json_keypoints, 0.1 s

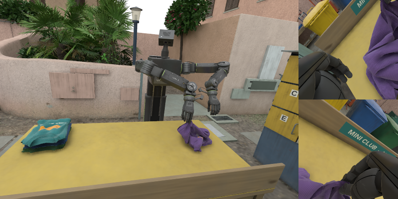R 623 0 948, 2 -1 -100, 91 -41 2, 0, tips 13 36 105, 18 45 106, 3 40 106, -11 38 102, -23 39 92. L 520 216 954, 0 0 -100, -98 19 0, 40, tips 12 -13 104, 18 -65 105, 4 -65 105, -11 -66 102, -24 -67 92. Base. Camera 1316 -427 1329, -92 23 -32, 22 97 7
{"right": {"points": [620.6, 0.4, 1068.1, 613.4, 3.8, 948.0, 631.6, -4.4, 948.3], "thumb": [12.9, 36.1, 104.6], "index": [18.2, 44.8, 106.1], "middle": [3.1, 39.8, 106.4], "ring": [-10.6, 38.1, 102.3], "little": [-23.2, 39.4, 91.7]}, "left": {"points": [519.8, 215.8, 1074.0, 490.5, 221.5, 954.0, 549.0, 210.3, 954.0], "thumb": [12.1, -13.2, 104.0], "index": [17.6, -65.5, 105.2], "middle": [3.6, -65.4, 105.2], "ring": [-10.5, -66.1, 102.3], "little": [-23.5, -67.2, 92.1]}, "base": [0.0, 0.0, 0.000]}

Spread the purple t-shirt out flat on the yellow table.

{"right": {"points": [613.6, -1.8, 1103.3, 610.4, -0.3, 982.9, 629.0, -7.4, 984.0], "thumb": [17.6, 71.8, 82.5], "index": [16.0, 23.1, 94.5], "middle": [4.9, 28.0, 99.1], "ring": [-10.5, 38.3, 102.3], "little": [-23.4, 40.2, 91.7]}, "left": {"points": [519.6, 216.0, 1074.2, 490.2, 221.7, 954.2, 548.8, 210.5, 954.1], "thumb": [12.2, -13.0, 104.0], "index": [17.6, -65.6, 105.2], "middle": [3.6, -65.0, 105.2], "ring": [-10.5, -65.9, 102.3]}}
